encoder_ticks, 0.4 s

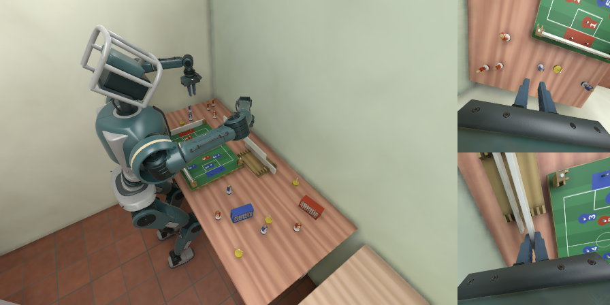R joints 101 9 -115 66 -70 75 -38, 553 -49 134, 1 -2 -100, -100 1 -1, 7. L joints 101 68 -96 94 95 -94 -61, 459 395 204, 0 -1 -100, -100 -6 0, 19. Torso joints 388. Base. Camera -17 -766 925, 39 58 -72, 84 -54 1
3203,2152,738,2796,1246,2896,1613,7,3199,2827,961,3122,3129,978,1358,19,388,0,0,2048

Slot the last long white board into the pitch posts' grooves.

3211,2049,756,2846,1247,2895,1763,0,3199,2827,961,3123,3128,978,1358,19,388,0,0,2048
